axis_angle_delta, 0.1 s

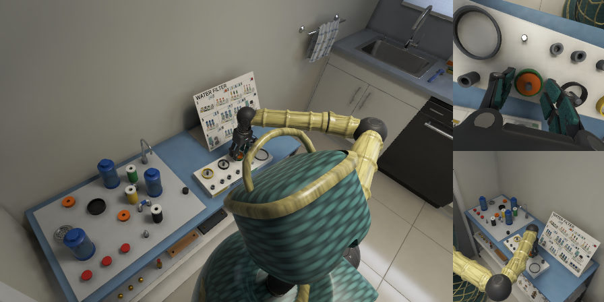R 668 -334 67, -1 0 -100, -21 98 0, 60. Camera -1 203 986, 56 -39 -73, -46 -88 11

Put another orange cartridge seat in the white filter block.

position: -0.1 0.1 0.5; rotation: 0.17 -0.95 -0.25 0.1
